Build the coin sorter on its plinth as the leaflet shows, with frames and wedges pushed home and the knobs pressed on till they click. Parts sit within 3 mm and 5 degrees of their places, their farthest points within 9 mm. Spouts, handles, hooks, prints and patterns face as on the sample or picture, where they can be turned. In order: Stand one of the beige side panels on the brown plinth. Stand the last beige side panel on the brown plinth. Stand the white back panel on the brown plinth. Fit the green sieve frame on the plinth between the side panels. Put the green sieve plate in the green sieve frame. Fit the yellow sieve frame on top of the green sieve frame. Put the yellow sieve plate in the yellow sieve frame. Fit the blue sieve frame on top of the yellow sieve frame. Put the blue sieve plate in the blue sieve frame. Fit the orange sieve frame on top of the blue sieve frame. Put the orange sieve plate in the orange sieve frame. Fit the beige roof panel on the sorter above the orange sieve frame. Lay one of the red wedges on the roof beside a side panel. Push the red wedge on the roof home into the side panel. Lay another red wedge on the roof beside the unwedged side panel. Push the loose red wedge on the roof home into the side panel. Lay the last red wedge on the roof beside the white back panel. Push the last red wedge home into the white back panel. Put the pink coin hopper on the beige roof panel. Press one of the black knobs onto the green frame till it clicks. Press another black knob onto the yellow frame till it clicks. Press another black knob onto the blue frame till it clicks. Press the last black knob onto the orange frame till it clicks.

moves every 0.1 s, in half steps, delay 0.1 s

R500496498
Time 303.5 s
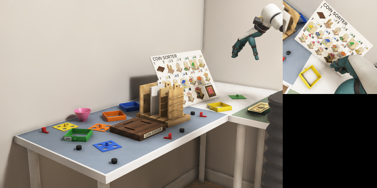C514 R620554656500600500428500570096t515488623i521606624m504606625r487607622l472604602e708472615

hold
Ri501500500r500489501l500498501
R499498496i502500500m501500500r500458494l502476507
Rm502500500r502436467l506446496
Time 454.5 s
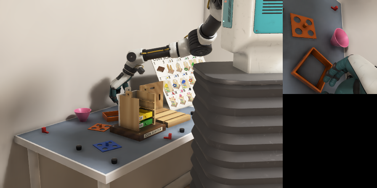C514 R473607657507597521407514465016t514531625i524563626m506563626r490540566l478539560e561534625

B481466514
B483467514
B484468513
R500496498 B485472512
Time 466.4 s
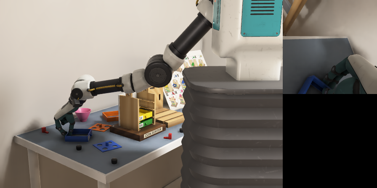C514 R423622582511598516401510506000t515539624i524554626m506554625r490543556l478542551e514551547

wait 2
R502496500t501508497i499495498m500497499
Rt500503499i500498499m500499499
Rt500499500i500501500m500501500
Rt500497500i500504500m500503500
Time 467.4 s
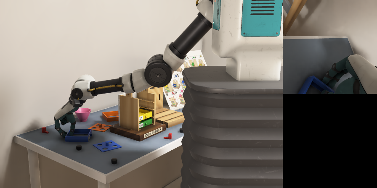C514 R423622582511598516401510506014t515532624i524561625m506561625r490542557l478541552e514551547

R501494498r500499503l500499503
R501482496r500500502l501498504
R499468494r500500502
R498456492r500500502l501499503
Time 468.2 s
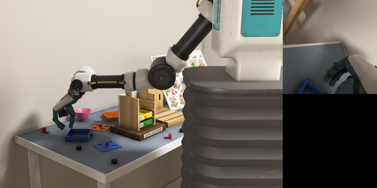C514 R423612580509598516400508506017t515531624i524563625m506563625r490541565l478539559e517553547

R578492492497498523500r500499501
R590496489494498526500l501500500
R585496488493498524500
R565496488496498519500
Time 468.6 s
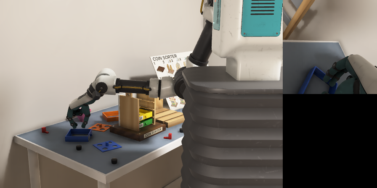C514 R438611579493599513400492505017t515531624i524563625m506563625r490540566l479539560e540563552

R545498491497498513500
R521498495
hold
R500498498500500500500
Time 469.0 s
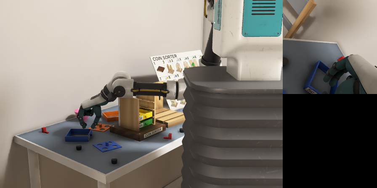C514 R446611577485598511401484504017t515531624i524563625m506563625r490540566l479539560e555565555

hold
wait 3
R500498500
hold
hold
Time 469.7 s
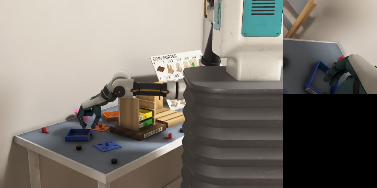C514 R446611578485598511401484504017t515531624i524563625m506563625r490540566l479539560e555565555

hold
R500512500500498500500
R500526500
R500532500500498500500
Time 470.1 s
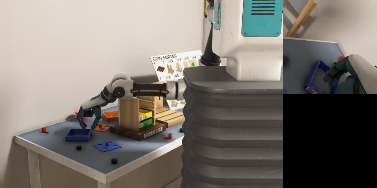C514 R446613578485598511401484503017t515531624i524563625m506563625r490540566l479539560e555565555

R500530500
R501528498
R501524498
R500514498
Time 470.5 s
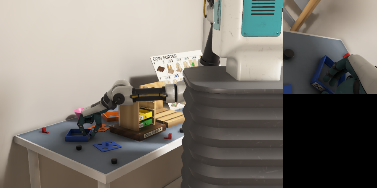C514 R446620578485598511401484503017t515531624i524563625m506563625r490540566l479539560e553566554

hold
hold
R501496498t500504500i500495500m500495500
hold
Rt500504500i500494500m500495500
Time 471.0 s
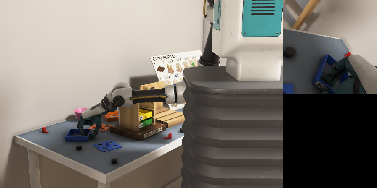C514 R445621578485598511401484503016t515531624i524562626m506562625r490540566l479539560e553566553

Rt500504500i500494500m500495500
Ri500494500m500495500
Rt500503500i500494500m500495500
Rt500504501m500495500
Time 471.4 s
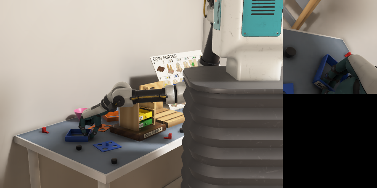C514 R446621578485598511401484503004t515536624i524555626m506555625r490540566l479539560e553566553

Rt500501499i499498499m500499499
Rt501506498i499497498m500498498r500500499l500500499
Rt501511495i498495497m499496497r500500497l500500497
Rt501512496l501500497
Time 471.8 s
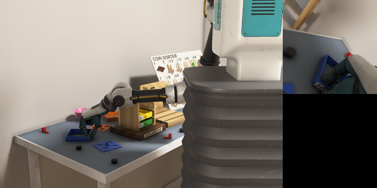C514 R446621578485598511401484503001t515536624i524552626m506553625r490540566l479539559e553566553

Ri498494498m499495498r500500497
Rr500500497l501501497
Ri499494498
Rr500500497
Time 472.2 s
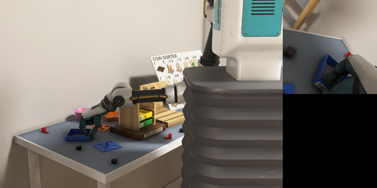C514 R446622578485598511401484503000t515538624i523552625m506553625r490540562l479539555e553566553

Rr500501497l500500498
R500492498
R501482498r500501497l500500498
R501470498
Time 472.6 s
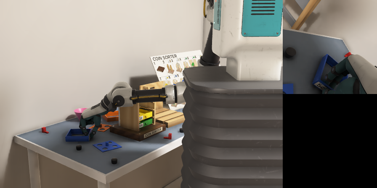C514 R445621578485598511401484503000t515538624i524552625m506553625r490541559l479540553e553566553

R501460498
R501460498r500501499l500501499
R502466500
R500478500
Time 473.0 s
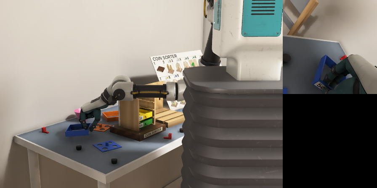C514 R446614578485598511401484503000t515538624i524552625m506553625r490541557l479540552e554565555

Rr499501499l500501499
hold
hold
R509488486498502500500
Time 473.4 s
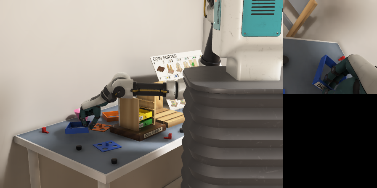C514 R446612578485598511401484503000t515538624i524552625m506553625r490542556l478541551e555565556

R520478473496504501500
R534466455494506501500
R548458441490506500500
R565458435485506499500
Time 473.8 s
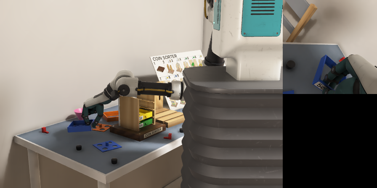C514 R450608572484598508402484506000t515538624i524552625m506553625r490542556l478542551e559566554

R579464436483504496500
R589472444484502492500
R597478452483502490500
R602486461485502489500
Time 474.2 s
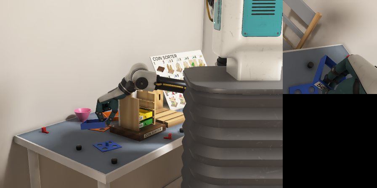C514 R467601559488599498401488511000t515538624i524552625m506553625r490542556l478542551e574566552

R606492469485502489500
R607494476489506488500
R607494485493508489500
R609494492498514490500
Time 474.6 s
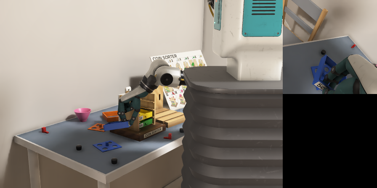C514 R489600553495599489401496515000t515538624i524552625m506553625r490542556l478542551e593560556

R607494499502518493500
R601494509509524496500
R589492518514530499500
R570492524517534502500
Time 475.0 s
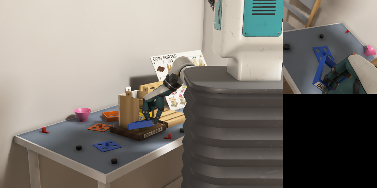C514 R511599555497600493404499529000t515538624i524552625m506553625r490542556l478542551e613548555

R552492527519532504500
R536492528522532505500
R523492529522532507500
R516492531522532507500
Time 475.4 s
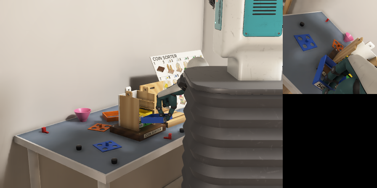C514 R521597561494600507414491550000t515538624i524552625m506553625r490542556l478542551e624542544

R511492530520528507500
R507492527518524506500
R502496524514520505500
R489500523509512502500
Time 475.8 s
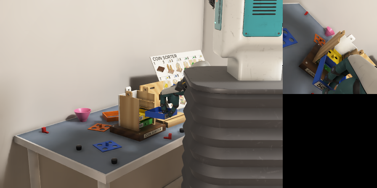C514 R524596568492597522425479563000t515538624i524552625m506553625r490542556l478542551e625543537

R480504521504506501500
R484502512
R492500502502500500500
hold
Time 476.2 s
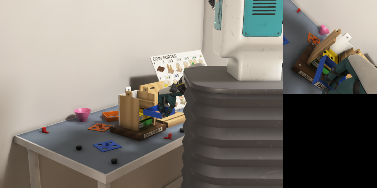C514 R521597572492597525428477566000t515538624i524552625m506553625r490542556l478542551e622545541

hold
R498496499
hold
hold
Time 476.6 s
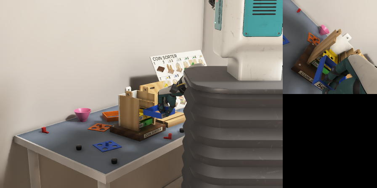C514 R521597572492596525428477565000t515538624i524552625m506553625r490542556l478542551e622545541

R492498502
R487498505m500494497r500501500
R483498508
R483498508
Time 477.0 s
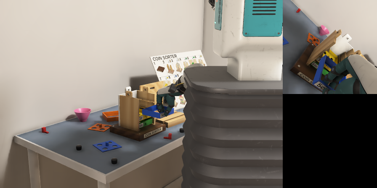C514 R520597573492596525428477565000t515538624i524552625m506553625r490543556l478542551e621546543

R483498508
R487498507502500500500
hold
hold
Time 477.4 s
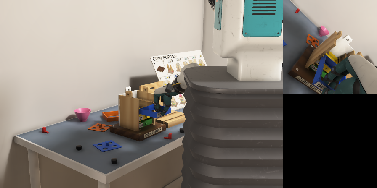C514 R517597575492596526428477565000t515538624i524552625m506553625r490543556l478542551e619547546

hold
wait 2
R495498497
hold
hold
